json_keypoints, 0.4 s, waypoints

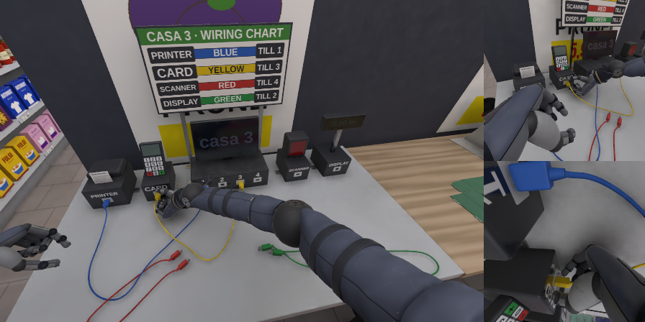R 694 169 43, 68 73 -6, -13 4 -99, 16, tips 15 24 125, 15 68 125, 6 43 74, -10 40 65, -21 39 59. L 441 331 178, -3 -65 -76, -98 17 -11, 13, tips 14 -27 124, 15 -67 125, 7 -44 74, -10 -40 66, -21 -39 59. Base. Head -12 40. Camera 133 -18 631, 75 -16 -64, -21 -98 0
{"right": {"points": [612.3, 81.4, 49.6, 696.6, 167.9, 60.9, 692.0, 169.5, 24.7], "thumb": [15.1, 24.2, 124.6], "index": [15.2, 68.3, 125.1], "middle": [6.4, 43.2, 74.0], "ring": [-10.2, 40.5, 65.1], "little": [-21.4, 38.9, 59.0]}, "left": {"points": [445.3, 409.0, 269.1, 425.2, 334.0, 176.1, 457.6, 328.3, 179.7], "thumb": [14.5, -27.1, 124.0], "index": [14.9, -66.8, 125.5], "middle": [6.5, -43.5, 73.9], "ring": [-10.3, -40.1, 66.4], "little": [-21.2, -39.1, 59.3]}, "base": [0.0, 0.0, 0.000], "head": [-0.214, 0.694]}

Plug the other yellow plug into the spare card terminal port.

{"right": {"points": [605.8, 63.8, 48.1, 690.3, 150.3, 59.4, 685.6, 151.9, 23.3], "thumb": [14.9, 24.7, 124.8], "index": [14.7, 69.1, 125.3], "middle": [6.2, 43.2, 74.4], "ring": [-10.2, 40.5, 66.1], "little": [-21.0, 39.1, 59.1]}, "left": {"points": [445.7, 409.0, 268.9, 425.5, 334.0, 176.0, 458.1, 328.2, 179.5], "thumb": [14.3, -26.8, 124.1], "index": [14.8, -67.0, 125.5], "middle": [5.7, -43.6, 74.1], "ring": [-10.4, -40.0, 66.3], "little": [-21.6, -38.8, 59.4]}, "base": [0.1, 0.0, 0.000]}
